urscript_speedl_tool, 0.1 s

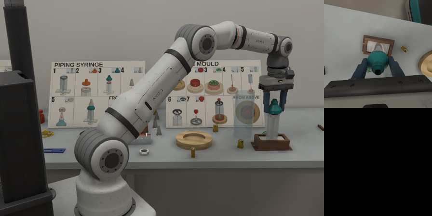R 399 396 1229, 0 100 0, -97 0 -25, 51. Base. Camera 1405, 0 30 95, 100 1 0

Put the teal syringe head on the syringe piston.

speedl(in_tool([0.007, 0.002, 0.026, 0.00, 0.00, 0.00]), a=5)
rq_move(146)
set_base([0.000, 0.000, 0.00])
